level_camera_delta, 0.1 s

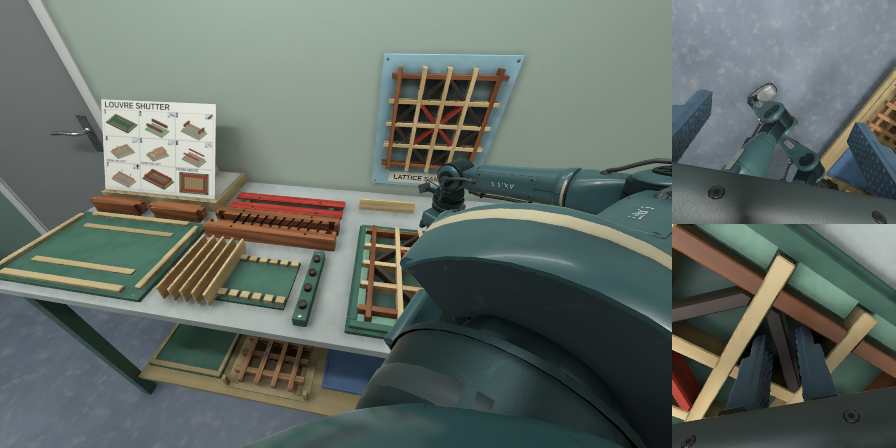R 265 464 504, 0 100 0, 81 0 58, 21. L -463 349 -203, 0 100 0, -11 0 99, 110. Base. Head -50 38. Camera 495, 0 62 79, 100 0 0

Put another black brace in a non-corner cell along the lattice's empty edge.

R500490500500500500500 L500500500 B500500500
